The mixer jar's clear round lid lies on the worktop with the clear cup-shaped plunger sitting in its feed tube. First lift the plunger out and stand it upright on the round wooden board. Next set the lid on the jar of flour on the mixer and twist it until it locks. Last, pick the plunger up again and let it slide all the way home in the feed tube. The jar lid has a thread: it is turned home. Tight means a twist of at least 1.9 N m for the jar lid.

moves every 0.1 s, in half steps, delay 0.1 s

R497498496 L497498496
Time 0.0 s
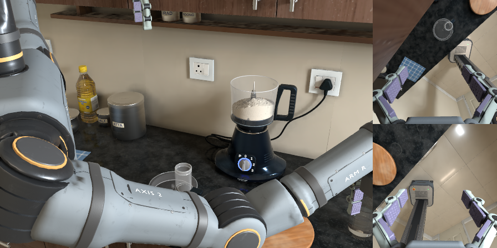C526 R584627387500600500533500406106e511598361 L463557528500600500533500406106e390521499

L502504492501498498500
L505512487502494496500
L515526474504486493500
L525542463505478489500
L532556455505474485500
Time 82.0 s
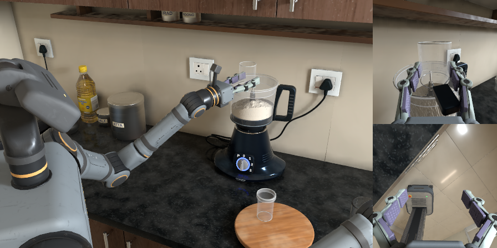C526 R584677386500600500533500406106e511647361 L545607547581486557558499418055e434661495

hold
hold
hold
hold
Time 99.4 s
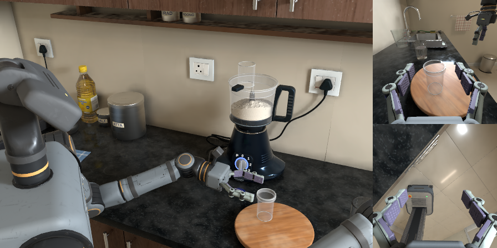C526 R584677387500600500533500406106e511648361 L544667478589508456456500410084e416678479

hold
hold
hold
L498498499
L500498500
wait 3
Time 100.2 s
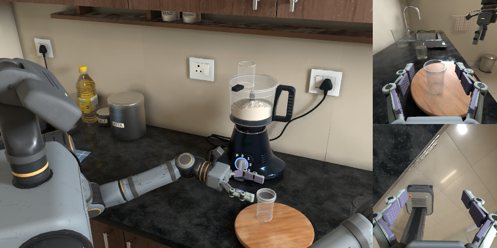C526 R584677387500600500533500406106e511648361 L544668478589508456456500410084e416677479

L508502493501500503500
L518508487501498503500
L532514481501498503500
L540520478501498503500
L540518478
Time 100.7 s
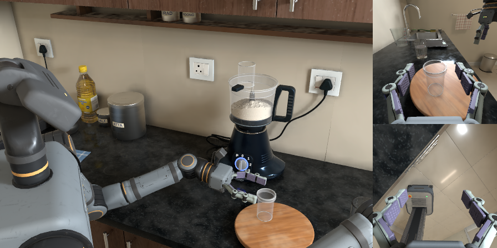C526 R584677387500600500533500406106e511648362 L547669476589510456456500410084e421679475

L534516481
L521508486
hold
hold
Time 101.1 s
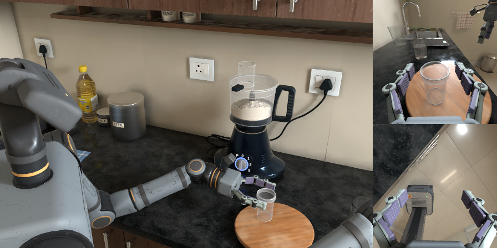C526 R584677387500600500533500406106e511648361 L553672473589510457456500410084e426680471

L499498497502500501465
hold
hold
L498498499
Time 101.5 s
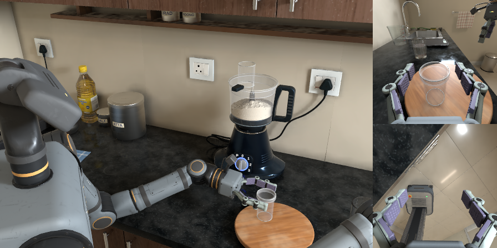C526 R584677387500600500533500406106e511648361 L553672473589511457456500410081e426680471

hold
hold
hold
hold
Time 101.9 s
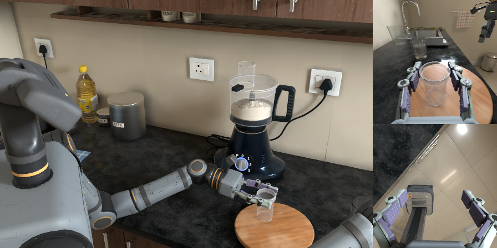C526 R584677387500600500533500406106e511648361 L553672473589511457456500410054e426680471

L498498499500500500492
hold
hold
hold
hold
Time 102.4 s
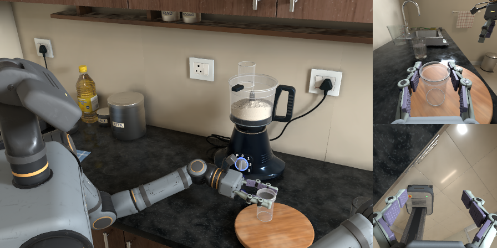C526 R584677387500600500533500406106e511648361 L553672473589511457456500410054e426680471

L498476499
L497452501500498500500
L496414507
L494386517500494500500
L489366530500490500500
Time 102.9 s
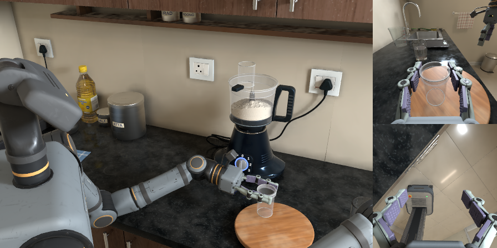C526 R584677387500600500533500406106e511648361 L553664474590511457457500410054e427679474

L484360544499486497500
L481362555499480497500
L478364565499476497500
L474366568501470498500
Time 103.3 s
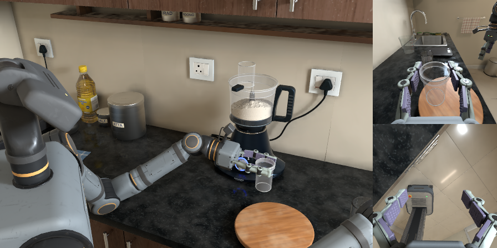C526 R584677387500600500533500406106e511648361 L551643481593511465464500407054e427672485

L472366569501468498500
L472364564501466498500
L471362562499464497500
L472360555499462497500
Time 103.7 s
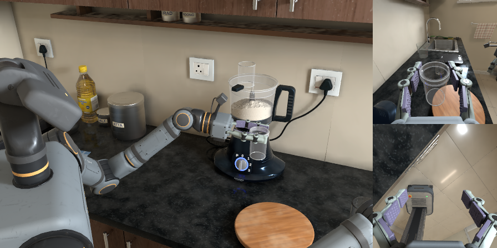C526 R584677387500600500533500406106e511648361 L547622492597511481480500402054e426662497

L474358552498460499500
L476356548500460500500
L480354548500460500500
L483356552501460498500
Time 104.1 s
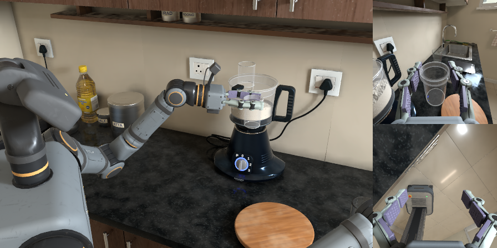C526 R584677387500600500533500406106e511648361 L543600501599511501501500400054e434653501

L488362559501458498500
L494376578501458498500
L502396598498458499500
L507424618500462500500
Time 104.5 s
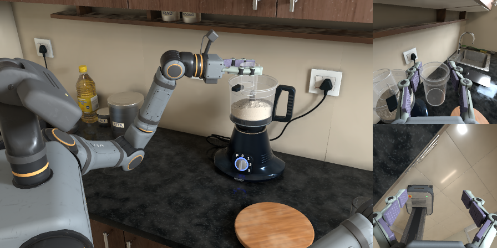C526 R584677387500600500533500406106e511648362 L542579511597511523523500403054e451644498

L512452632500464500500
L514478640500468500500
L514496640500472500500
L513506621500478500500
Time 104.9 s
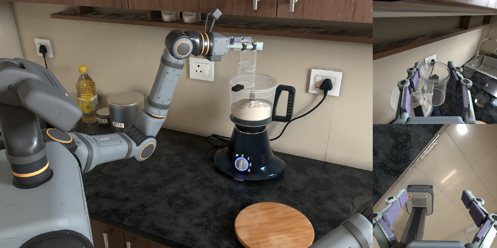C526 R584677387500600500533500406106e511648361 L544571532591511540541500409054e456636499

L509510592502484501500
L506510555
L503512524
L504512506500498500500
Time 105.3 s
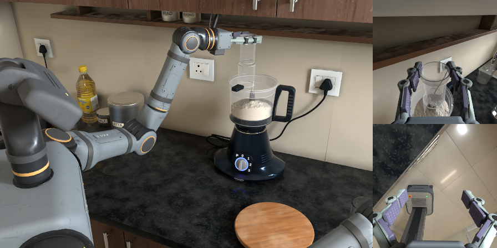C526 R584677387500600500533500406106e511648361 L545573547587511548548500412054e455634500

L501512498
hold
hold
hold
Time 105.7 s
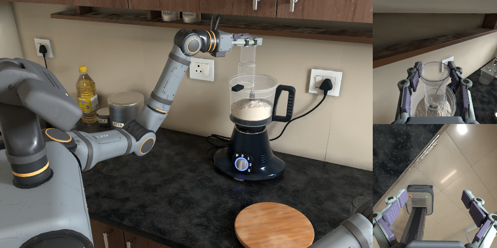C526 R584677387500600500533500406106e511648361 L546574548587511549549500413054e455635500

hold
hold
hold
L498498495
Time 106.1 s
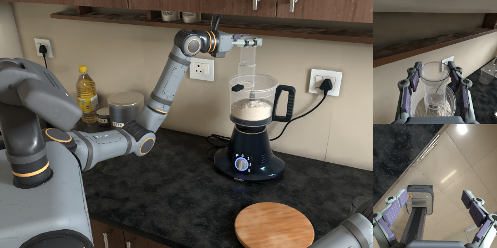C526 R584677387500600500533500406106e511648361 L546575547587511549549500413054e455635500

hold
hold
hold
hold
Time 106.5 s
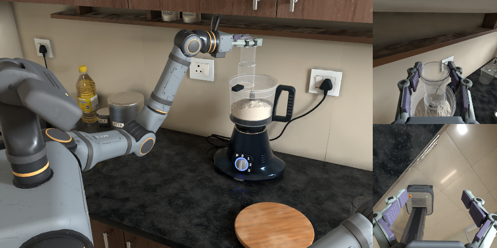C526 R584677387500600500533500406106e511648361 L546575547587511549549500413054e455635500

hold
hold
hold
hold
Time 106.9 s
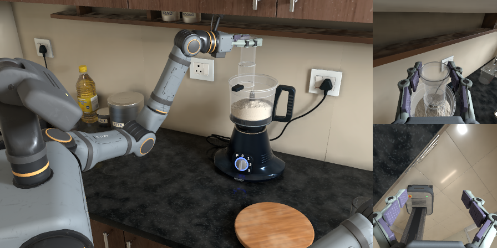C526 R584677387500600500533500406106e511648361 L546575547587511549549500413054e455635500

hold
L495498497
L492498498
L492500498
L495502497
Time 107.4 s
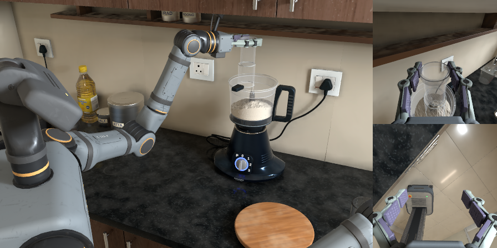C526 R584677387500600500533500406106e511648361 L545575547587511549549500413054e454636500

L497508496
L497514496
L497524496
L497532496
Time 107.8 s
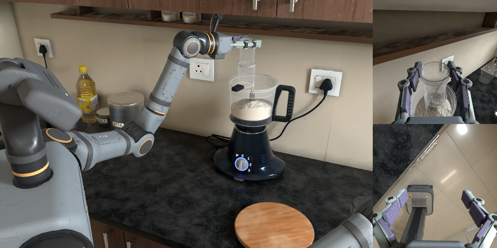C526 R584677387500600500533500406106e511648361 L545577547587511549549500413054e453637500

L497542496
L497548496
L496552498
L497548496
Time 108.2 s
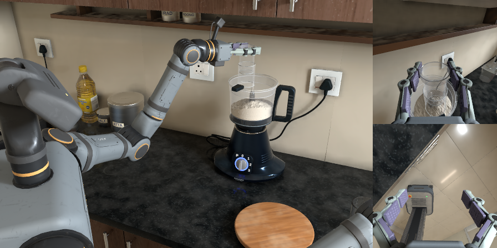C526 R584677387500600500533500406106e511648361 L545584547587511549549500413054e448642501

L497540496
L497528496
L497516496
L499508497
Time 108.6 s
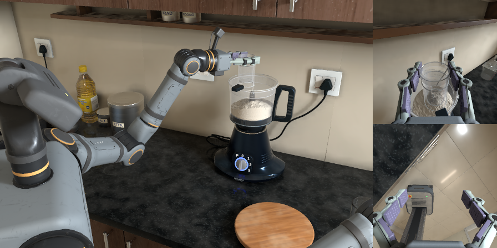C526 R584677387500600500533500406106e511648361 L545590547587511549549500413054e445645501

hold
hold
hold
hold
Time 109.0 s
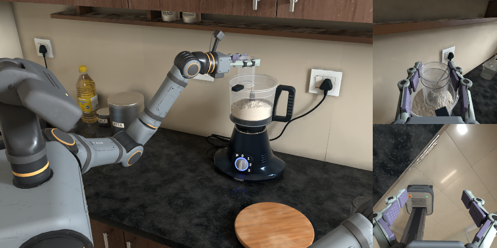C526 R584677387500600500533500406106e511648361 L545591547587511549549500413054e444645501

hold
L496498498500500500529
hold
hold
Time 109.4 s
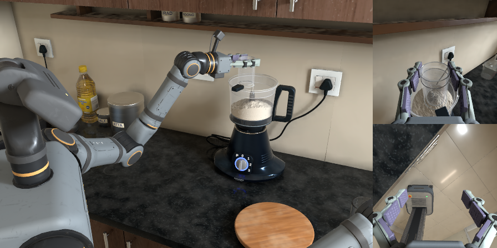C526 R584677387500600500533500406106e511648361 L545591547587511549549500413054e444645501

L497496496
hold
hold
hold
